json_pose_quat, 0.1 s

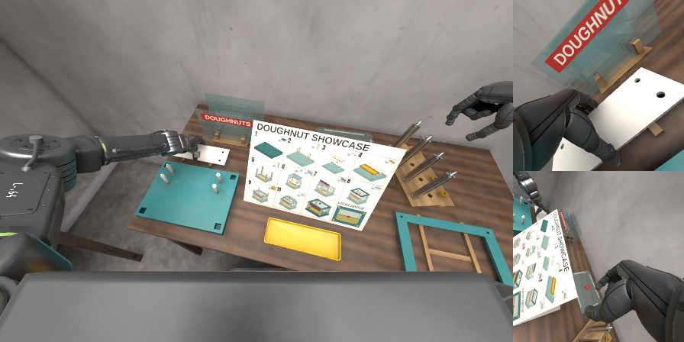R 393 -408 389, 0 0 -100, 91 42 0, 18, tips 12 18 105, 13 61 106, 5 36 62, -8 33 55, -18 33 50. L 608 238 27, 4 -1 -100, -97 22 -4, 76, tips 13 6 105, 18 -83 106, 3 -83 105, -11 -83 102, -23 -78 91. Base. Head 0 58. Camera 122 -1 666, 52 0 -85, 0 -100 0
{"right": {"position": [0.393, -0.408, 0.389], "rotation": [0.000, 0.538, 0.843, 0.002], "gripper": 0.018, "thumb": [0.012, 0.018, 0.105], "index": [0.013, 0.061, 0.106], "middle": [0.005, 0.036, 0.062], "ring": [-0.008, 0.033, 0.055], "little": [-0.018, 0.033, 0.050]}, "left": {"position": [0.608, 0.238, 0.027], "rotation": [0.013, -0.624, 0.781, -0.015], "gripper": 0.076, "thumb": [0.013, 0.006, 0.105], "index": [0.018, -0.083, 0.106], "middle": [0.003, -0.083, 0.105], "ring": [-0.011, -0.083, 0.102], "little": [-0.023, -0.078, 0.091]}, "base": [0.000, 0.000, 0.000], "head": [0.000, 1.018]}

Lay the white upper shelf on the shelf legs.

{"right": {"position": [0.392, -0.408, 0.389], "index": [0.013, 0.060, 0.106], "little": [-0.018, 0.033, 0.049]}, "left": {"position": [0.604, 0.237, 0.077], "rotation": [0.013, -0.624, 0.781, -0.016], "gripper": 0.061, "thumb": [0.013, -0.018, 0.107], "index": [0.018, -0.069, 0.107], "middle": [0.003, -0.074, 0.105], "ring": [-0.011, -0.080, 0.103], "little": [-0.023, -0.077, 0.091]}}
